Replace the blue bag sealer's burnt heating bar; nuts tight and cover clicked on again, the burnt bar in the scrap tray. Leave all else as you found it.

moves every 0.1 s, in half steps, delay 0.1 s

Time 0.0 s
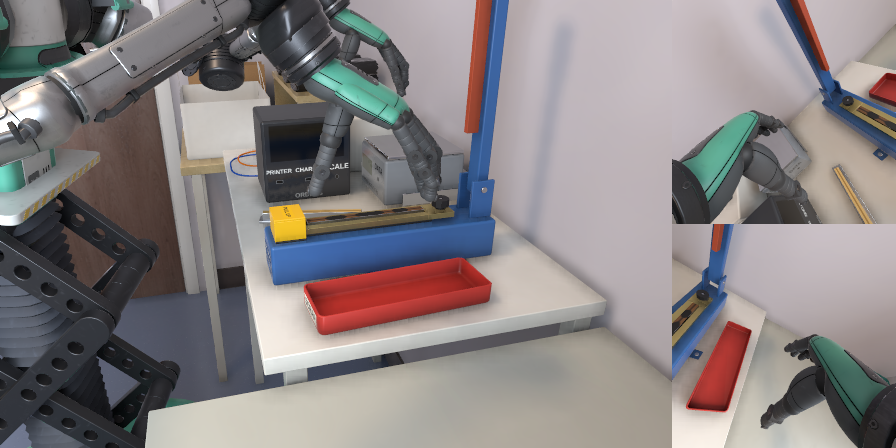C524 R512547382501600500600499502096t515488623i521606624m504606625r487607622l472604602e430527324 L516541482499600500400499498096t515512623i521394624m504394625r488393622l472396602e442535536

hold
B499498506
B496492521
B492486539
B489481552
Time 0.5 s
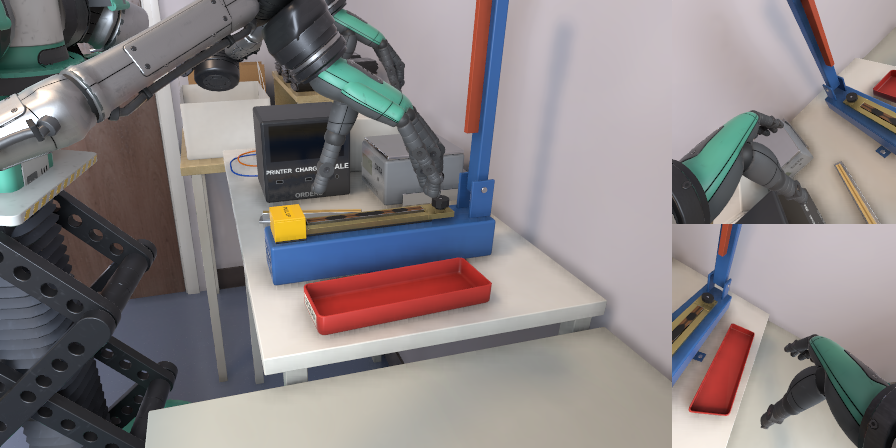C524 R514547387500600500600500508096t515488623i521606624m504606625r487607622l472604602e435527324 L512542487499600500400499492096t515512623i521394624m504394625r488393622l472396602e434535537

R496498496 L496496496 B489479556
B490480553
B492484541
B495492523
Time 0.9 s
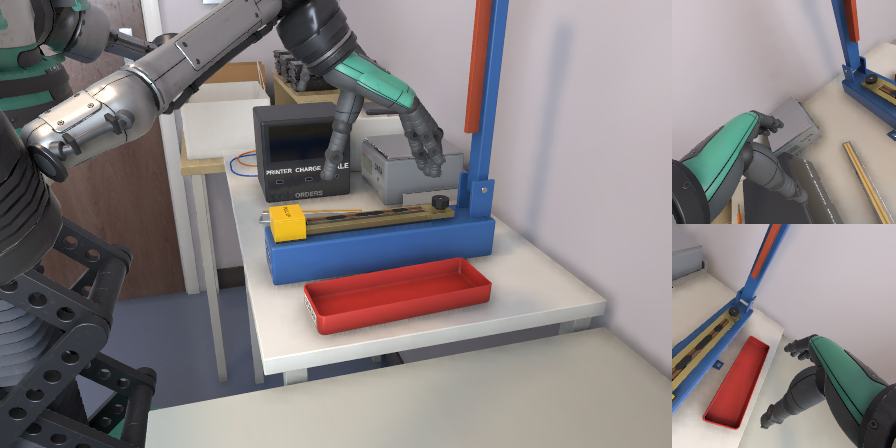C524 R515546398501600500597499523096t515488623i521606624m504606625r487607622l472604602e448527325 L499541497500600500403500477096t515512623i521394624m504394625r488393622l472396602e415536535

hold
hold
hold
hold
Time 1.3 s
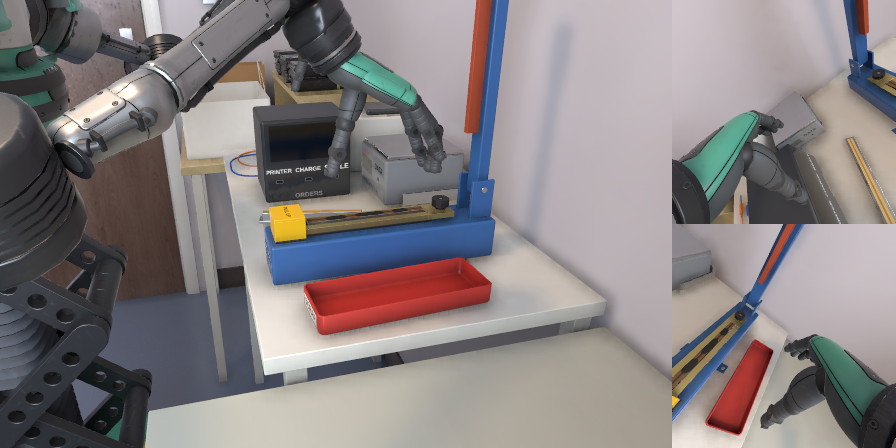C524 R516547400501600500597499524096t515488623i521606624m504606625r487607622l472604602e449527325 L498542499499600500403499476096t515512623i521394624m504394625r488393622l472396602e413536535

hold
hold
Rr500498500
Ri501500500m501500500r500475500l501490505
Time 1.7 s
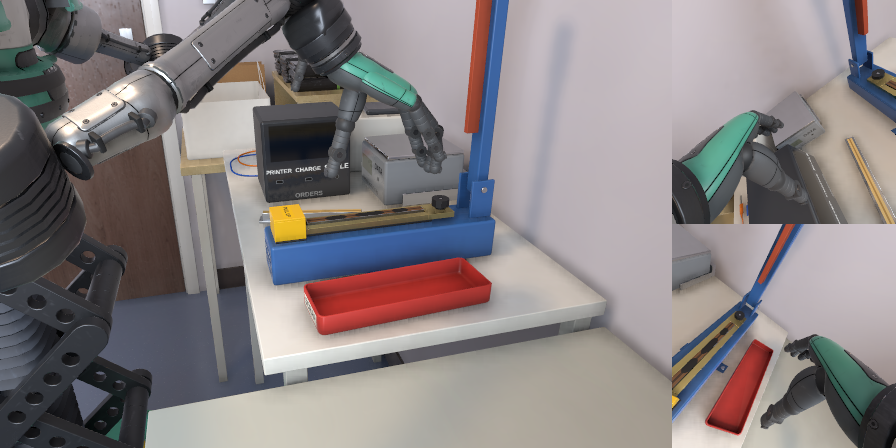C524 R516547400501600500597499524096t515488623i521606624m504606625r487606622l472604602e449527325 L498541499499600500403499476096t515512623i521394624m504394625r488393622l472396602e413535535

Ri502500500m502500500r501445484l504460505
Rr502440459l507438484
Ri502500500r502461446l506447457
Rr501487461l503475456
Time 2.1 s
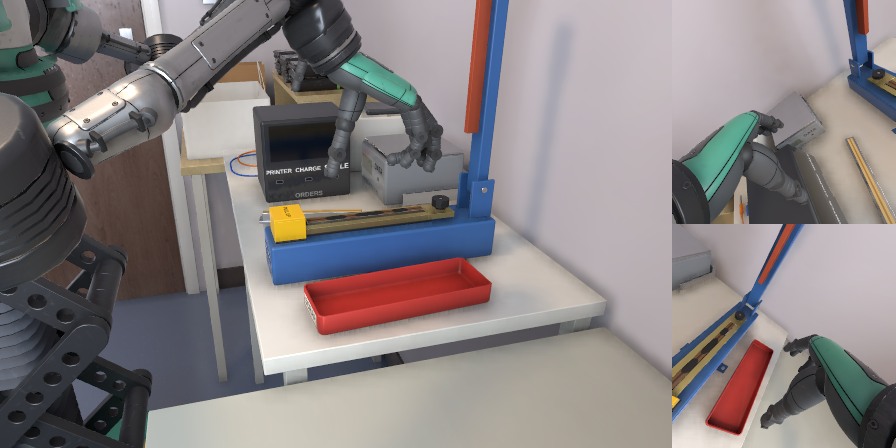C524 R516547400501600500597499524096t515488623i523605624m506606625r489545594l477551599e449527325 L498541499499600500403499476096t515512623i521394624m504394625r488393622l472396602e413535535

Rr501499483l500497472
Rr501500496l500501493
Rl501500498
Rr500500499l501500498 Lr500502501
Li501500500m501500500r500525500l501510505
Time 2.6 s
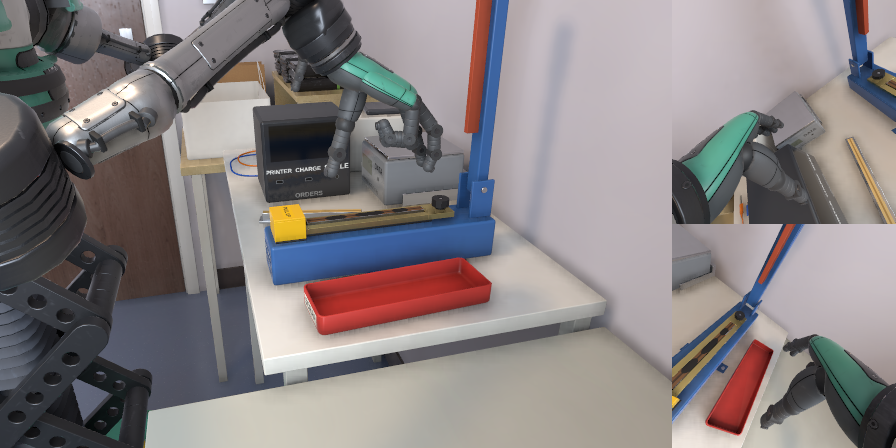C524 R516547400501600500597499524096t515488623i524605624m506606625r490540567l479538562e449527325 L498541499499600500403499476096t515512623i521394624m504394625r488393622l472396602e413535535

Li502500500m502500500r501555484l504540505
Li502500500r502560458l507562484
Lr502539446l506553457
Ll503525456
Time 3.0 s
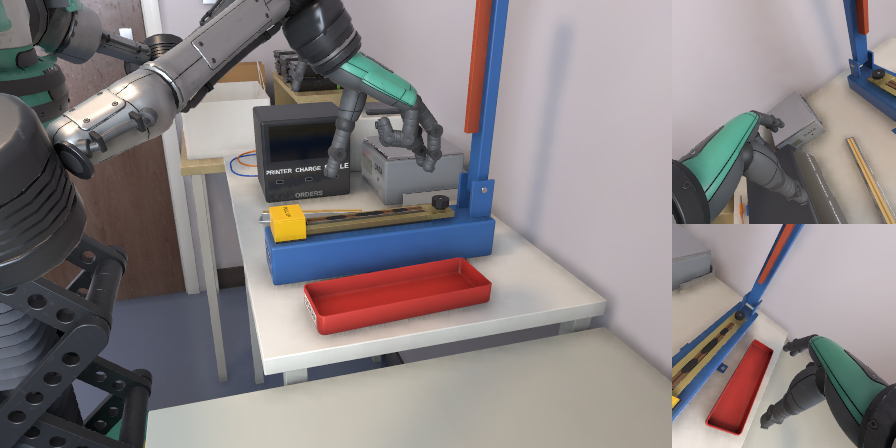C524 R516547400501600500597499524096t515488623i524605624m506606625r490540566l479539560e449527325 L498541499499600500403499476096t515512623i523395624m506394625r489455594l477449599e413535535

Li501500500l500503472
Lr500500496l500500493
Ll501500498
R497500503501500501500 Ll501500498
R494502509506500503500
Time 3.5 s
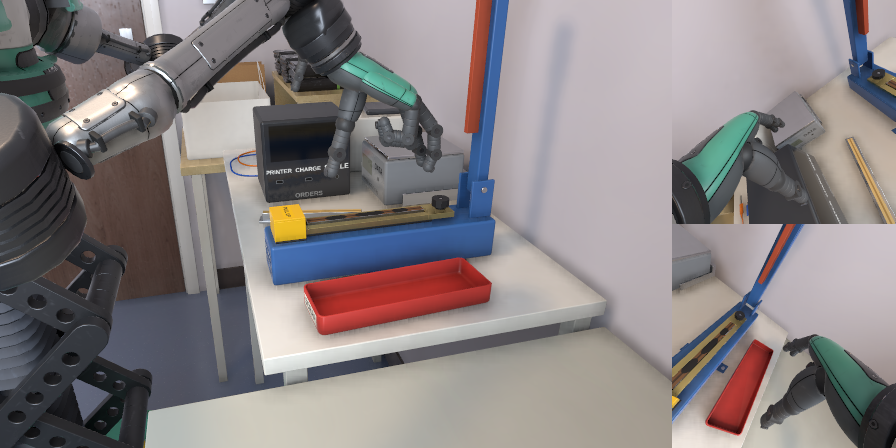C524 R516547400501600500597499524096t515488623i524605624m506606625r490540566l479539560e449527325 L498541499499600500403499476096t515512623i524395624m506394625r490460567l479462562e413535535

R490506516510498507500
R485508521513498510500e499498499
R480508528518498513500e499496496
R475508537526498517500e496498496
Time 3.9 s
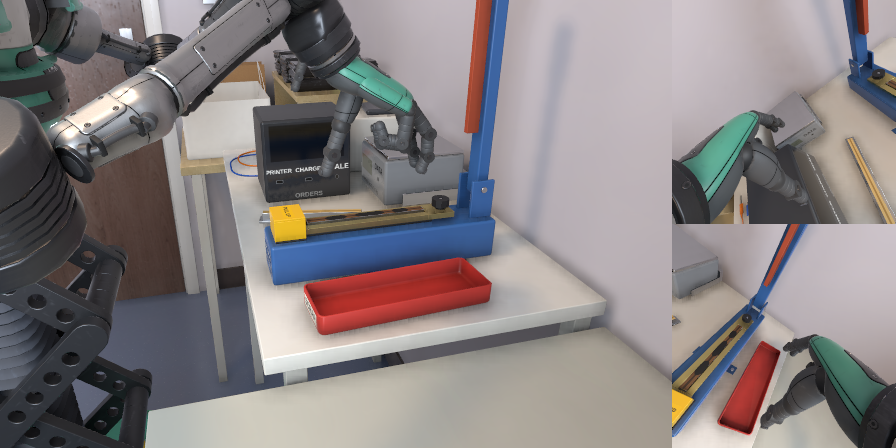C524 R514548403496600506597502525096t515488623i524605624m506606625r490540566l479539560e449527325 L498541499499600500403499476096t515512623i524395624m506394625r490460567l479461560e413535535

R468510544530500521500e496502496
R463504548534502525500e496500496
R456500553538502532500e496502496
R454492555543504537500e494500494
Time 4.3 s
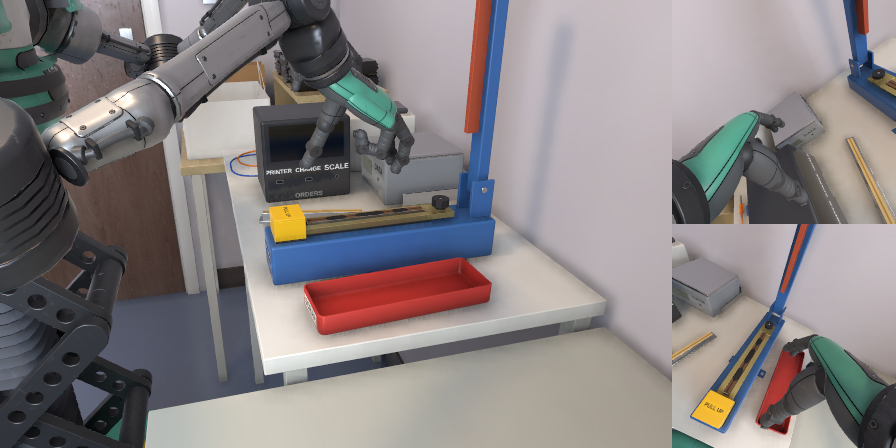C524 R506549415479593531595513527096t515488623i524605624m506606625r490540566l479539560e448527324 L498542499499600500403499476096t515512623i524395624m506394625r490460567l479461560e413536535

R452486557545506542500e494500494
R452478557548510548500e493500493
R455466554551514553500e491502494
R461456551554518559500e491502494
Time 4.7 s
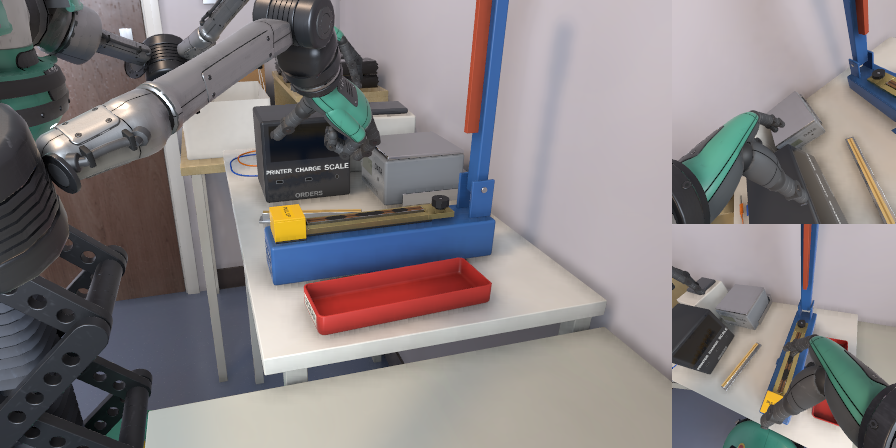C524 R496546427459571557591530529096t515488623i524605624m506606625r490540566l479539560e447527323 L498541499499600500403499476096t515512623i524395624m506394625r490460567l479461560e413536535

R471446547554522565500e491500492
R485438538554524570500e493502493
R500432528556528577500e491502494
R517434517554532585500e490502493
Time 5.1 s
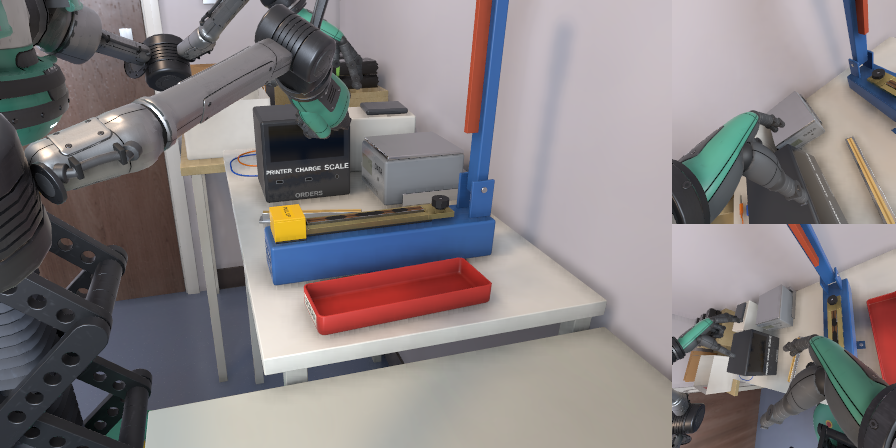C524 R489533438448519584576556534096t515488623i524605624m506606625r490540566l479539560e445527322 L498542499499600500403499476096t515512623i524395624m506394625r490460567l479461560e413536535

R537440505553534589500e490500493
R555450493550536592500e490502493
R571462483549538596500e491502494
R579478477549538599500e494502494
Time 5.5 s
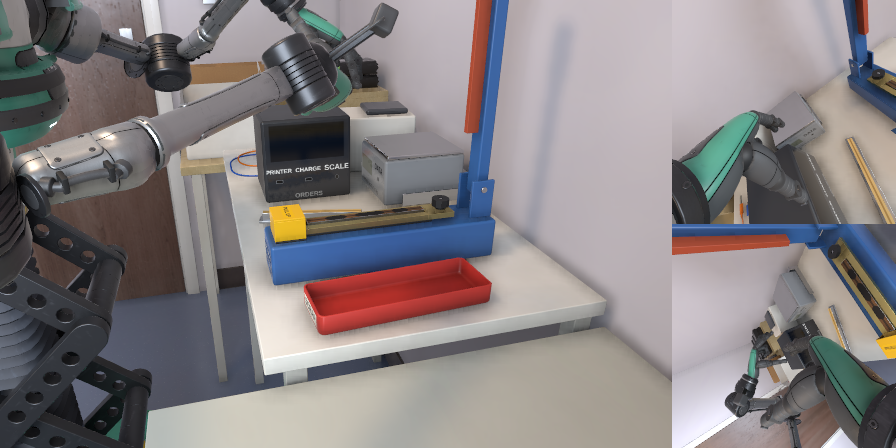C524 R498517440480457588541578547096t515488623i524605624m506606625r490540566l479539560e443527321 L498541499499600500403499476096t515512623i524395624m506394625r490460567l479461560e413535535

R583490476547536597500e499504499
R583502478546534596500e504510507
R576514485544532595500e510510513
R565530494541528595500
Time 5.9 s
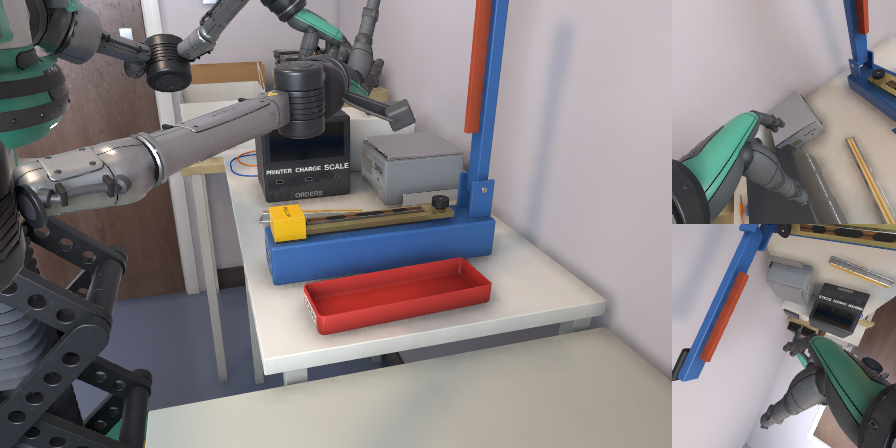C524 R518513434542436564500571570096t515488623i524605624m506606625r490540566l479539560e443528321 L498541499499600500403499476096t515512623i524395624m506394625r490460567l479461560e413536535

R551544503537524593500
R537560511532522593500e519512524
R521574515526518593500e519510524
R502582518520516593500e517508523
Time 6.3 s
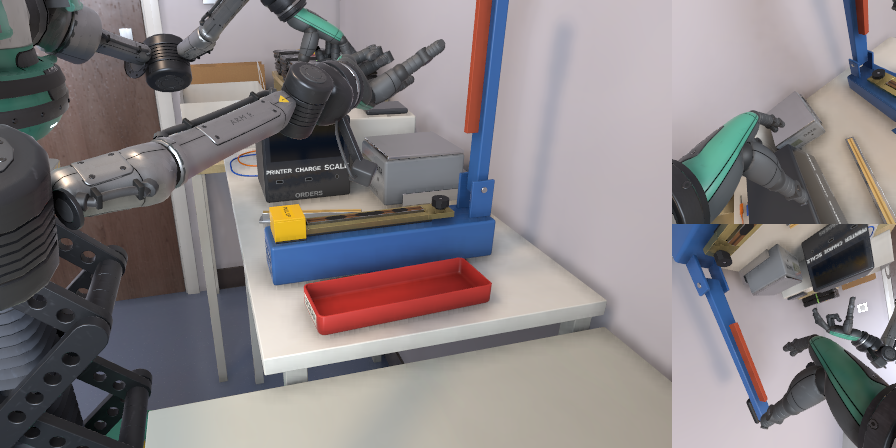C524 R532524433588468536477538590096t515488623i524605624m506606625r490540566l479539560e447531325 L498541499499600500403499476096t515512623i524395624m506394625r490460567l479461560e413535535

R483586520516514592500e516506518
R469582517509512588500e516500515
R458578509502512583500
R446570500495510579500
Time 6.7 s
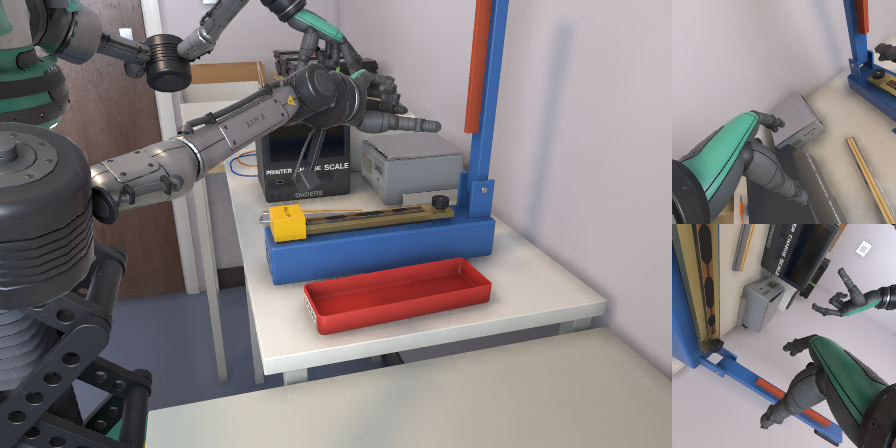C524 R530545436593528525472507596096t515488623i524605624m506606625r490540566l479539560e450532329 L498542499499600500403499476096t515512623i524395624m506394625r490460567l479461560e413536535

R436560493490508575500
R431548488489506571500
R426538486486504565500e508482503
R426526483485502561500e510482504
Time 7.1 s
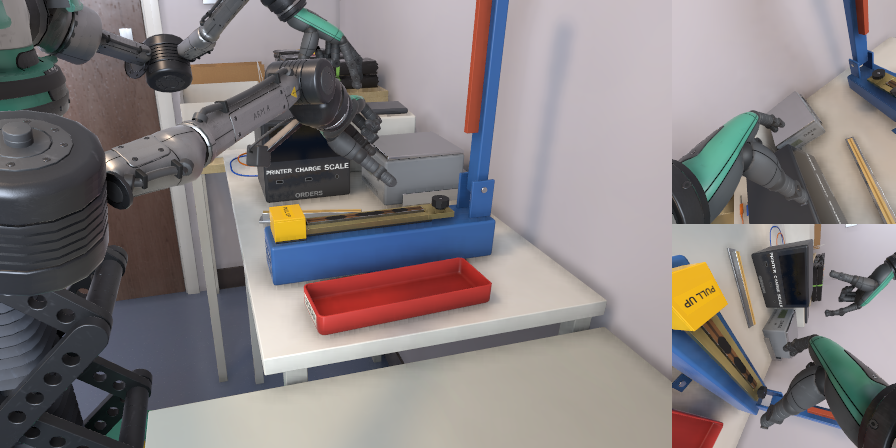C524 R516560435565574518478496597096t515488623i524605624m506606625r490540566l479539560e452530330 L498541499499600500403499476096t515512623i524395624m506394625r490460567l479461560e413536535

R428516482485500555500e507484501
R431510482486498548500e507488501
R438502483487496541500e504490501
R445500485487496535500e504492501
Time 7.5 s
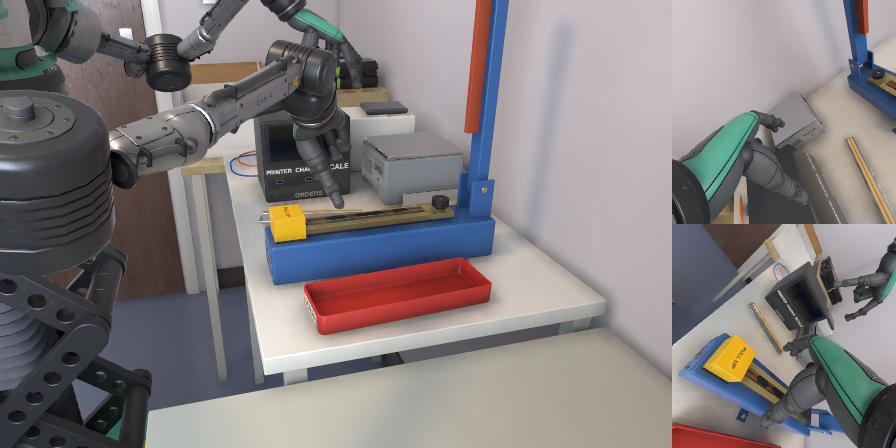C524 R496566431526596508479498598096t515488623i524605624m506606625r490540566l479539560e454527331 L498542499499600500403499476096t515512623i524395624m506394625r490460567l479461560e413536535

R455494486490498530500
R462496487492498523500
R473494490493498518500
R482494493496498513500
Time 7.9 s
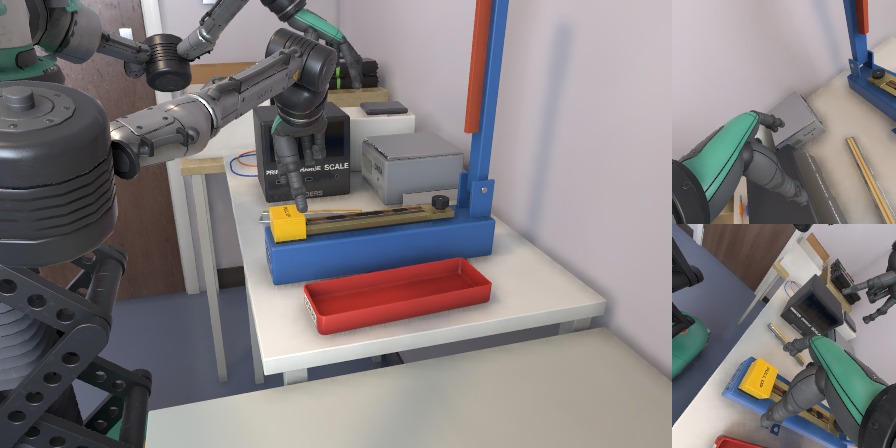C524 R487565428507600502478499597096t515488623i524605624m506606625r490540566l479539560e454526331 L498542499499600500403499476096t515512623i524395624m506394625r490460567l479461560e413535535

R492496497499498507500
R496500499
hold
R500500500
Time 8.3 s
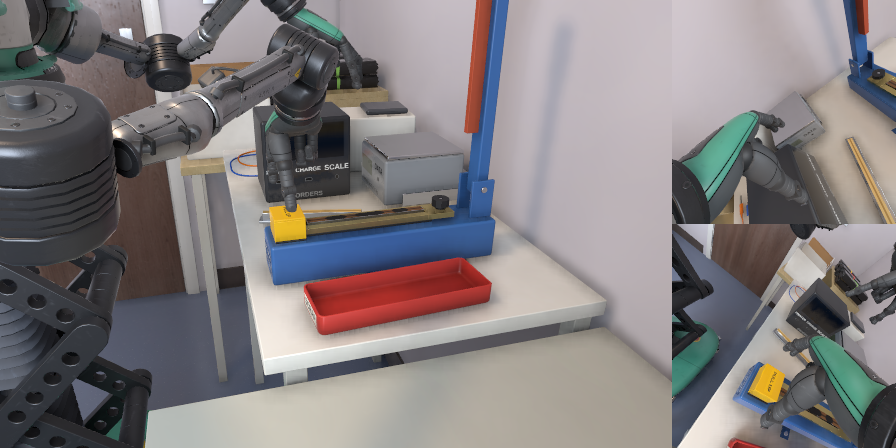C524 R484565427501600500476500597096t515488623i524605624m506606625r490540566l479539560e454526331 L498541499499600500403499476096t515512623i524395624m506394625r490460567l479461560e413535535

hold
hold
R500504500t500501500i500497501m500499500 L494500506500514500500t500499500i500503501m500501500
R500508500t500505501i500492501m500495500 L492502511500528500500t500494501i500510501m500507500
R500512500 L486504517500542500500t500488501i500515501m500512500
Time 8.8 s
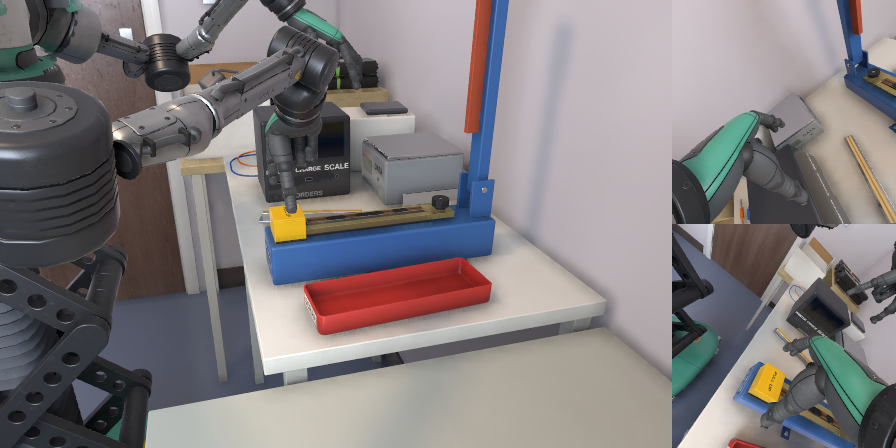C524 R484566427501600500476500597096t515488623i524604625m506606625r490540566l479539560e454526331 L497542499499600500401499483096t515512623i524396625m506394625r490460567l479461560e412535536

R500514500t500507501i500495500m500495500 L482504521500552500500t500486501i500512500m500512500
R500514500t500506501i500496500m500495500 L480506526500558500500t500488500i500510500m500512500
R500514500t500506500i500495500m500495500 L480506526499562499500t500494500i500504500m500510500
R501514501t500505500i500495500m500495500 L480506526499562499500t500494500i500504500m500505500
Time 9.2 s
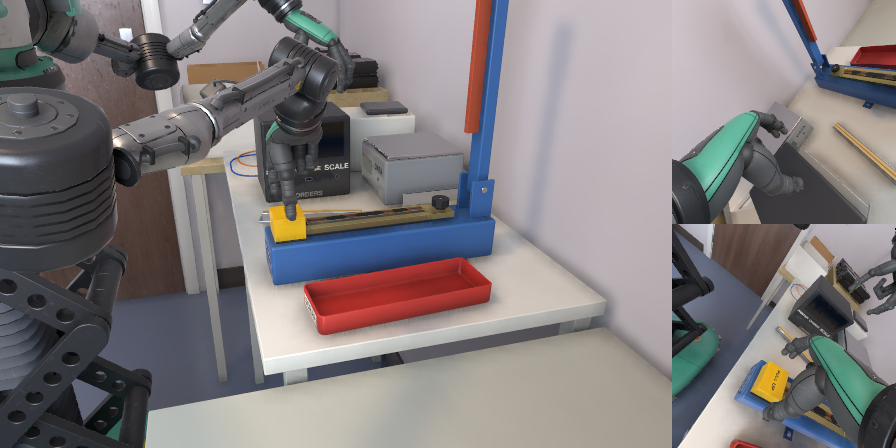C524 R484569427501600500476500597086t515496625i524595625m506599625r490540566l479539560e454527331 L494543504499600500402499522070t515496624i524412626m506410625r490460567l479461560e405535541

R501514501t500504500i500495500m500495500 L479506527500562500500t500494500i500501500r500500499
R501516499t500505500i500495500m500495500 L480506526499564501500t501482499i499507500m500506499r500500497l500499498
R501516499t500505500i500495500m501495500 L480506526499564501500t500497500i500502500m500502500r500500499l500500499
R501514499i500495500m501495500 L480506526500564500500t500503500i500499500r500500501
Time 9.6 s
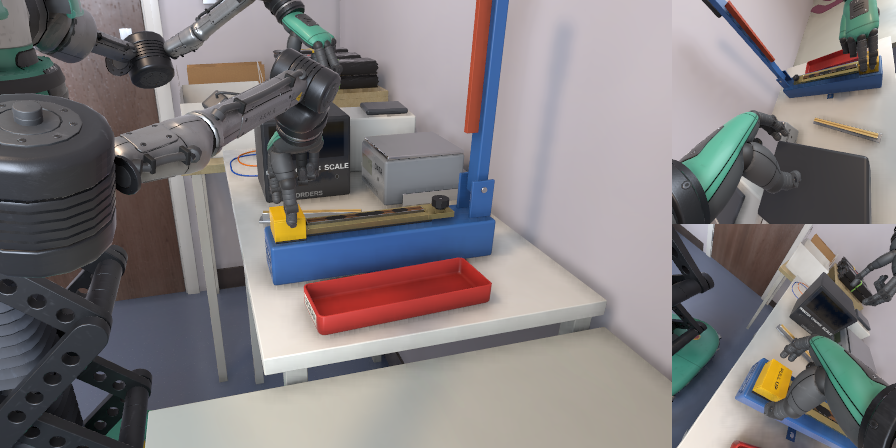C524 R485572427501600500476500597073t515502625i524589625m506593625r490540566l479539560e454528331 L490544510499600499423500564053t516484624i523417626m506416625r490460565l479461559e401535543

R500512500499500499500t500504500i500495500m500495500 L480506526500562500500l500500501
R500512500t500504500i500495500m500495500 L482506524500558500500i500498500
R500510500t500504500i500495500m500495500 L483506520500552500500t500502500
R500508500t500504500i500495500m500495500 L487504516501540501500
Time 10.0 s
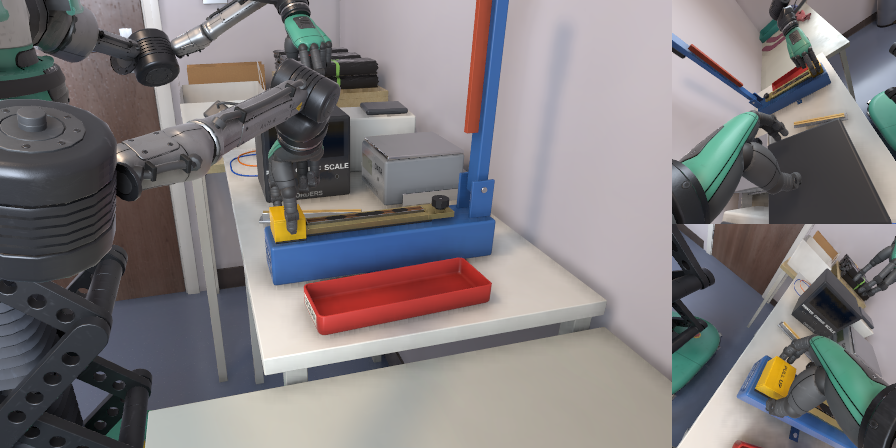C524 R485575427501600500476501597062t515507624i524583625m506587625r490540566l479539560e453529332 L486546515499600499459501591061t515491624i524415626m506415625r490460566l478461560e404533542

R500506500t500504500i500495500m500495500e501496499 L492502511501526501500
R500504500t500504500i500499500m500495500 L496500504500514500500
Rt500504500i500501500m500495500
Rt500504500m500495500
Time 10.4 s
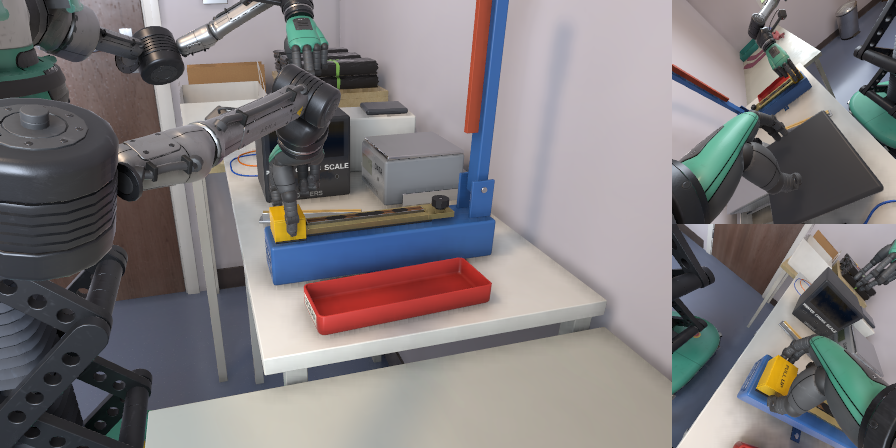C524 R485576428501600500476500597054t515512624i524580625m506581625r490540566l479539560e454529332 L484546517499600499475501597061t515491624i524415626m506415625r490460566l478461560e407532541

Rt500504500m500499500 L500500500
Rt500504500
Rt500508499i500496500m500495499l500500499
Rt502525495i499486498m499486496r500500498l500500498
Rt504541487i498478496m499477493r500500497l501500497
Rt504545483i498476494m499475491r500500497
Rt505546482i498475494m499474491r500500497l501500497
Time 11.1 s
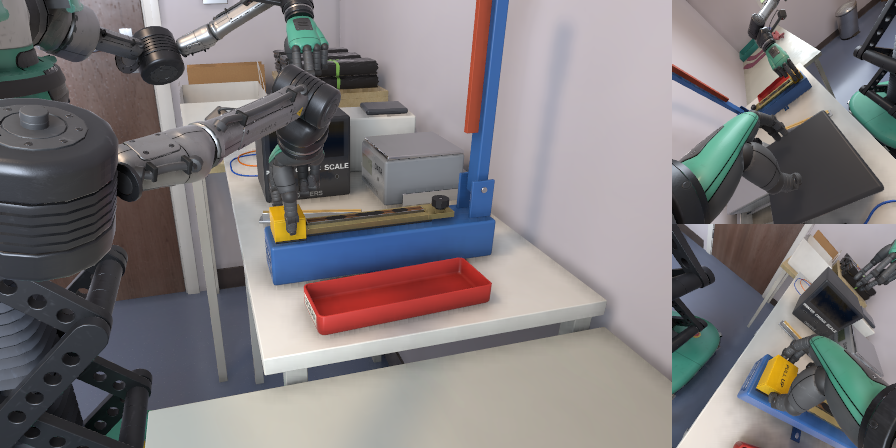C524 R485576427501600500476501597047t515517624i524579625m506579625r490540564l479539558e454529332 L484547517499600499475500597061t515491624i524415626m506415625r490460566l478461560e407532541

Rr500500497
Rr500500497l500500497
Rr500500497
hold
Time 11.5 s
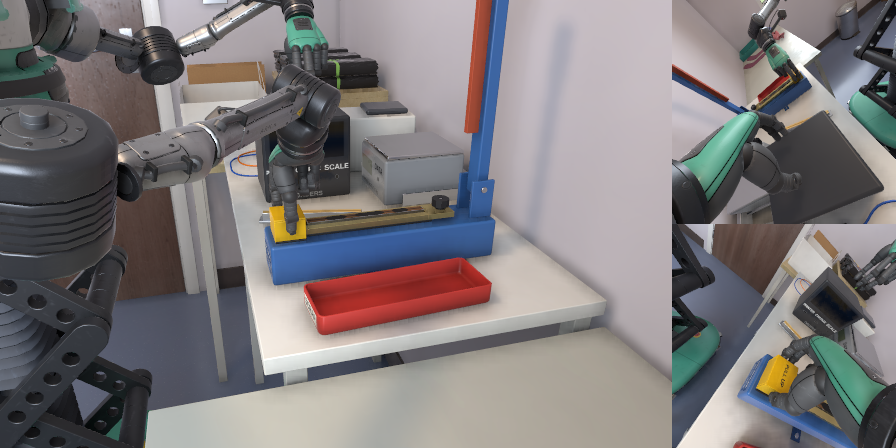C524 R485576427501600500476501597046t515517624i524578625m506579625r490540561l479539555e454529332 L484547517499600499475500597061t515491624i524415626m506415625r490460566l478461560e407532541

R500496500r500501497l500501498
R499488499
R500480500
R499476499
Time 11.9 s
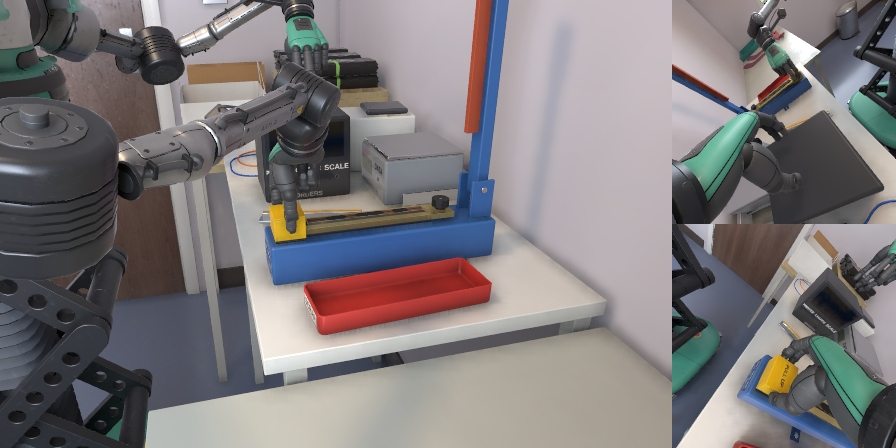C524 R485575427501600500476501597046t515517624i524578625m506578625r491541557l479540552e454528331 L484547517499600499475500597061t515491624i524415626m506415625r490460566l478461560e407532541

R499472499r499501499l500501499
R500458500
R497454517500512500500
R493460547500532500500t504546482r500502499l500501499
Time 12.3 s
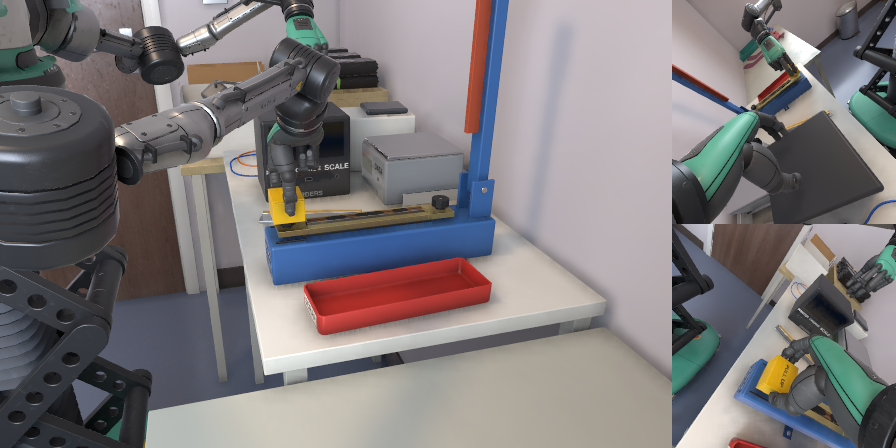C524 R485567428501600500477501597046t515517624i524578625m506578625r490541557l478541551e454526331 L484547517499600499475500597061t515491624i524415626m506415625r490460566l478461560e407532541

R488474572499548501500
R485490589499562501500
R488520581501570499500
R492556557501572499500
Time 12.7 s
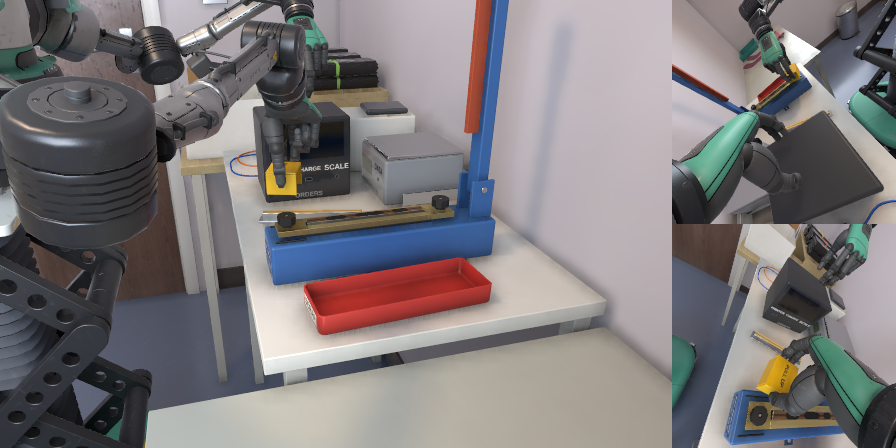C524 R483563443500600499516501599046t515517624i524578625m506578625r490543556l478542551e459526338 L484547517499600499475500597061t515491624i524415626m506415625r490460566l478461560e407532541

R493580533501570499500
R494588520501564499500e493546527
R496580513501554499500
R497562508500542497500
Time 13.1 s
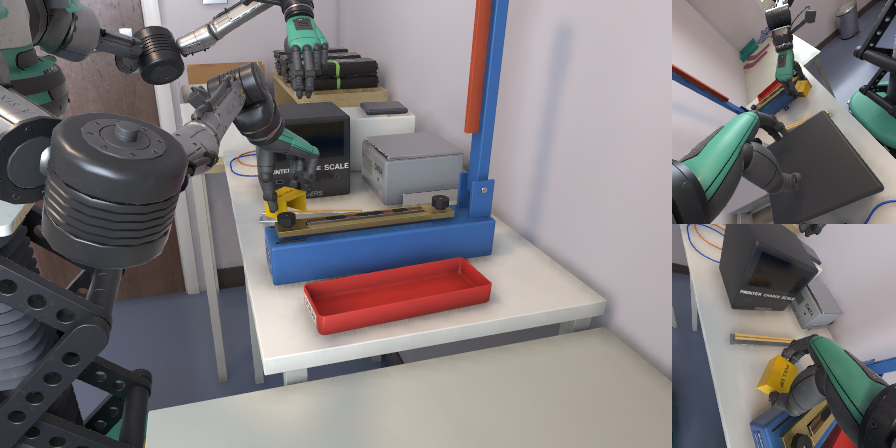C524 R482582451500600500564500577046t515517624i524578625m506578625r490543556l478542551e459536347 L484546517499600499475500597061t515491624i524415626m506415625r490460566l478461560e407532541

R499538504499526499500
R500516500
R499504499500502500500
hold
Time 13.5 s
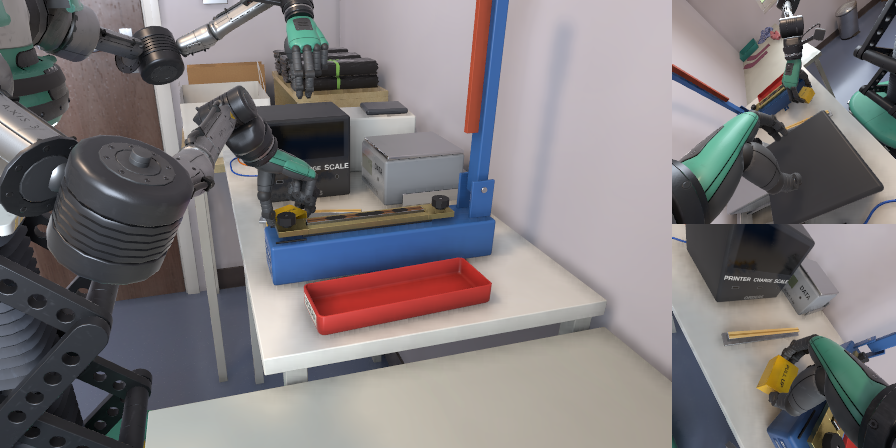C524 R482587451500600500572500569046t515517624i524578625m506578625r490543556l478542551e459540349 L484547517499600499475500597061t515491624i524415626m506415625r490460566l478461560e407532541

hold
R500512500499500499500
R499522501
R499526501499500499500
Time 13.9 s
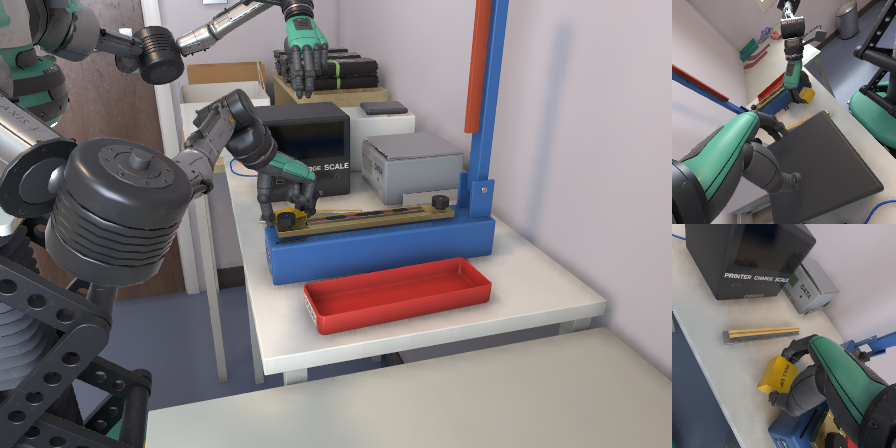C524 R482588451501600499573500569046t515517624i524578625m506578625r490543556l478542551e458540349 L484547517499600499475500597061t515491624i524415626m506415625r490460566l478461560e407532541

R500524500
R499514499499500499500
hold
hold
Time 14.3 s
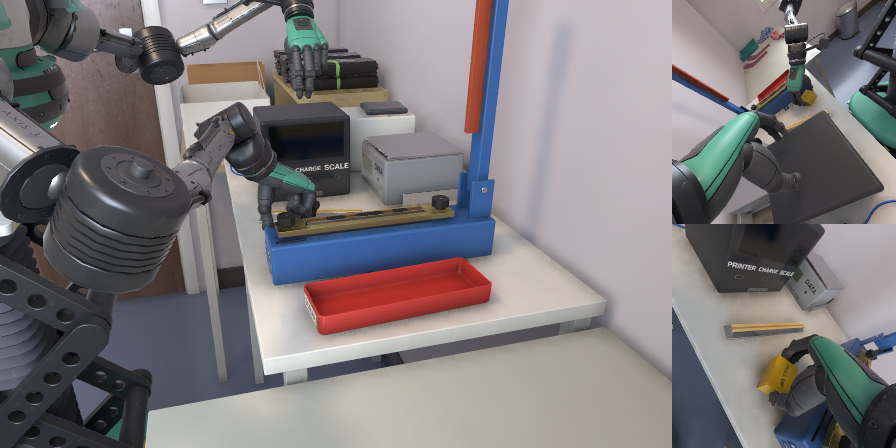C524 R482592451501600498573500569046t515517624i524578625m506578625r490543556l478542551e457542349 L484547517499600499475500597061t515491624i524415626m506415625r490460566l478461560e407532541

R500500500t501525494i498487498m500487497
R500502500t500501500i500499500m500499500
Rt500499500i500501500m500501500
R500500500t500499500i501502500m500502500
R500498500t500499500i500502500m500502500
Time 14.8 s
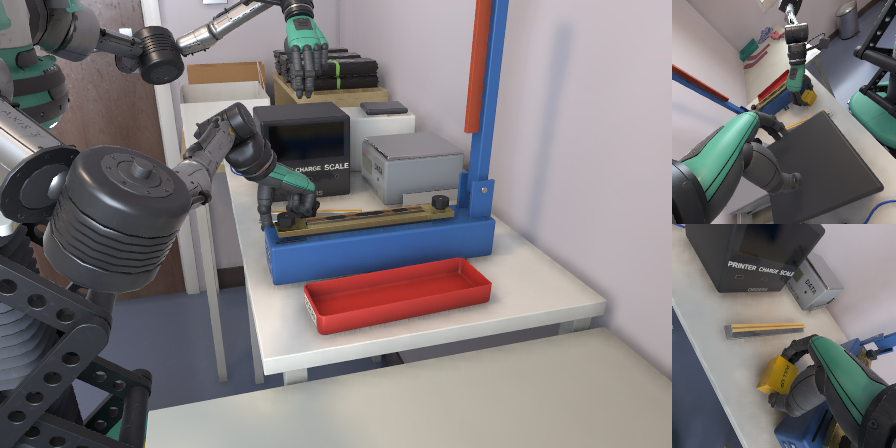C524 R482592451502600498573500569050t515515625i524579625m506580625r490543556l478542551e457542350 L484547517499600499475500597061t515491624i524415626m506415625r490460566l478461560e407532541

R500494500t500499500i500503500m500502500
R499480499t500490499i500508500m500508500r500499504l500499503
R496466496500498500500t500491500i500509500m500509500
R489456489500494500500t500494500i500505500m500506500r500498507l501498506
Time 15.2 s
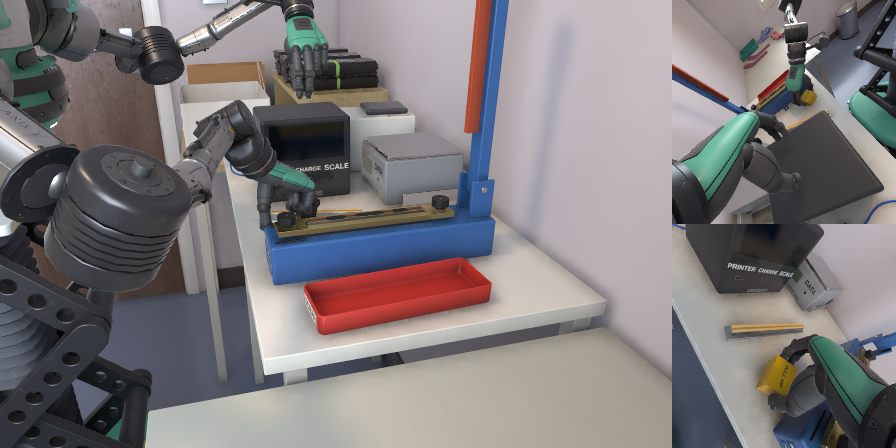C524 R482591451502600498573500569057t515512624i524584625m506583625r490543556l478541551e458542349 L484547517499600499475500597061t515491624i524415626m506415625r490460566l478461560e407532541

R482452479500492500500i499500500m501500500l500499504e504472473
R472442466501488501500t500501500i500497500r500500503l500500503
R466438455501484501500i500498500m500498500r500500502l500500502
R477446438501480501500r500500502
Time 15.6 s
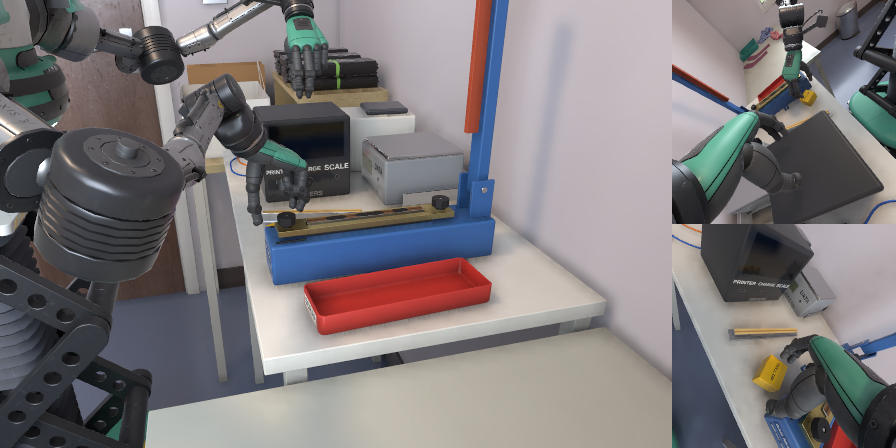C524 R478580447502600499568500573067t515506624i524588625m507588625r490541563l478540557e458536344 L484547517499600499475501597061t515491624i524415626m506415625r490460566l478461560e407532541

R494460426501480501500
R525472432501482501500r500500502l501500501
R548480446501484501500r500499501
R546488462500488503500
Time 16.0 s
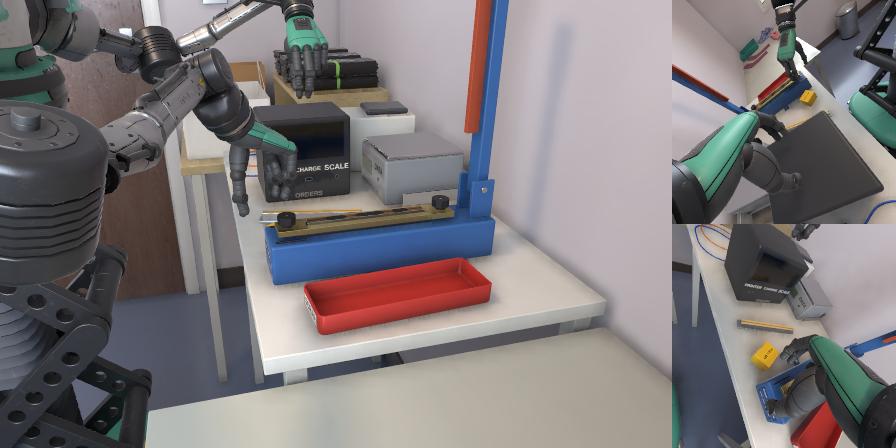C524 R476571433502600500557499582066t515506624i524587625m506587625r490541565l478540558e451527328 L484546517499600499475501597061t515491624i524415626m506415625r490460566l478461560e407532541

R534492474500492503500l500499501
R518494487
hold
hold
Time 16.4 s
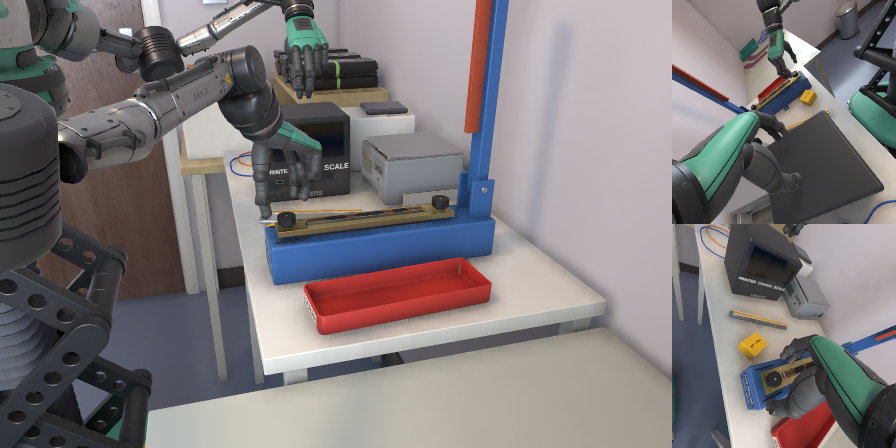C524 R484569427500600501552499585066t515506624i524587625m506587625r490540566l479539560e449524324 L484547517499600499475500597061t515491624i524415626m506415625r490460566l478461560e407532541

hold
hold
R500506500t500503500i500497500m500497500
R500512500t500509500i500491500m500492500
R501514501t500512500i500488500m500488500
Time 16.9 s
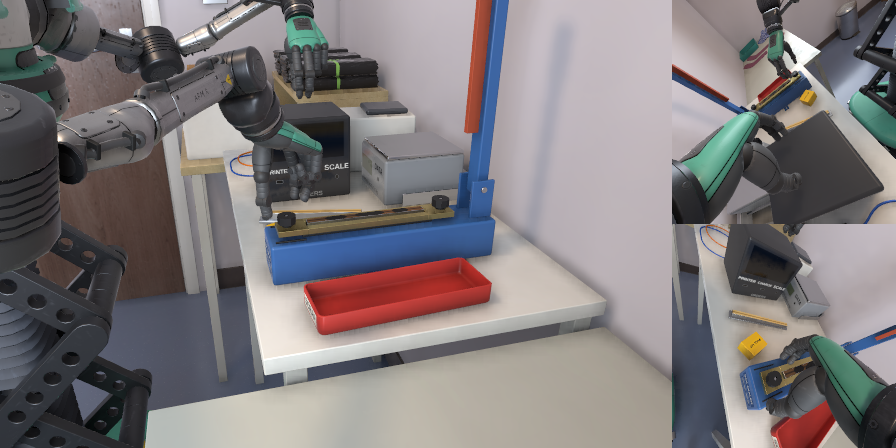C524 R484570427500600501552499585060t515509624i524584625m506584625r490540566l479539560e448524324 L484547517499600499475500597061t515491624i524415626m506415625r490460566l478461560e407532541

R501514501t500512500i500488500m500488500
R501512499t500510500i500493500m500489500
R501512499t500502500i500495500m500495500
R500510500t500502500i500496500m500497500
